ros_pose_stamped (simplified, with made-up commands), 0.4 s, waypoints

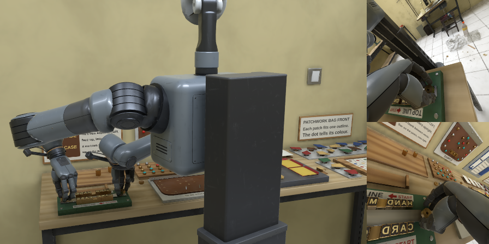R 448 83 45, 4 0 -100, 67 -74 2, 29, tips 16 22 124, 25 68 125, 6 68 124, -13 41 60. L 498 279 46, 0 0 -100, 98 22 0, 22, tips 18 -29 123, 25 -66 124, 6 -68 124, -14 -42 56. Base. Camera -795 635 578, 82 -54 -21, -55 -83 0
right_pose: {position: {x: 0.4481, y: 0.0832, z: 0.0450}, orientation: {x: 0.932, y: 0.362, z: 0.018, w: 0.005}}
right_gripper: {position: 0.0290}
right_thumb: {thumb_x: 0.0165, thumb_y: 0.0223, thumb_z: 0.1236}
right_index: {index_x: 0.0254, index_y: 0.0680, index_z: 0.1250}
right_middle: {middle_x: 0.0056, middle_y: 0.0677, middle_z: 0.1244}
right_ring: {ring_x: -0.0133, ring_y: 0.0411, ring_z: 0.0600}
left_pose: {position: {x: 0.4984, y: 0.2786, z: 0.0456}, orientation: {x: 0.624, y: 0.781, z: -0.001, w: 0.001}}
left_gripper: {position: 0.0217}
left_thumb: {thumb_x: 0.0176, thumb_y: -0.0290, thumb_z: 0.1230}
left_index: {index_x: 0.0253, index_y: -0.0663, index_z: 0.1240}
left_middle: {middle_x: 0.0056, middle_y: -0.0682, middle_z: 0.1241}
left_ring: {ring_x: -0.0135, ring_y: -0.0425, ring_z: 0.0564}
base: {forward: 0.0000, left: 0.0000, turn_left: 0.000}

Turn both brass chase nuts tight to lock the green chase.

right_pose: {position: {x: 0.4446, y: 0.0841, z: 0.0508}, orientation: {x: 0.711, y: 0.703, z: 0.015, w: 0.007}}
right_gripper: {position: 0.0269}
right_thumb: {thumb_x: 0.0170, thumb_y: 0.0242, thumb_z: 0.1236}
right_index: {index_x: 0.0250, index_y: 0.0684, index_z: 0.1250}
right_middle: {middle_x: 0.0056, middle_y: 0.0679, middle_z: 0.1243}
right_ring: {ring_x: -0.0132, ring_y: 0.0405, ring_z: 0.0661}
left_pose: {position: {x: 0.4951, y: 0.2777, z: 0.0511}, orientation: {x: 0.262, y: 0.965, z: -0.011, w: -0.002}}
left_gripper: {position: 0.0200}
left_thumb: {thumb_x: 0.0178, thumb_y: -0.0300, thumb_z: 0.1228}
left_index: {index_x: 0.0254, index_y: -0.0658, index_z: 0.1240}
left_middle: {middle_x: 0.0056, middle_y: -0.0680, middle_z: 0.1240}
left_ring: {ring_x: -0.0133, ring_y: -0.0421, ring_z: 0.0566}
base: {forward: 0.0000, left: 0.0000, turn_left: 0.001}
